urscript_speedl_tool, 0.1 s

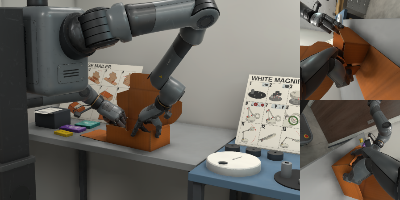R 9 430 1566, 16 89 42, -95 3 30, 48, tips 20 26 124, 30 118 118, 6 63 127, -13 40 67. L -119 458 1739, 37 78 50, -81 1 59, 0, tips 16 -38 107, 24 -52 108, 6 -45 63, -14 -43 57. Base. Camera 494, 0 19 98, 100 -1 0

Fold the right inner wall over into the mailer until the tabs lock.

speedl(in_tool([0.009, 0.004, 0.008, 0.00, 0.35, 0.04]), a=5) # right
rq_move(137) # right
set_thumb([0.000, 0.000, 0.000]) # right
set_index([0.000, 0.000, 0.000]) # right
set_middle([0.000, 0.000, 0.000]) # right
set_ring([0.000, 0.000, 0.000]) # right
speedl(in_tool([0.000, 0.000, 0.000, 0.00, 0.00, 0.00]), a=5) # left
rq_move(255) # left
set_thumb([0.000, 0.000, 0.000]) # left
set_index([0.000, 0.000, 0.000]) # left
set_middle([0.000, 0.000, 0.000]) # left
set_ring([0.000, 0.000, 0.000]) # left
set_base([0.000, 0.000, 0.00])
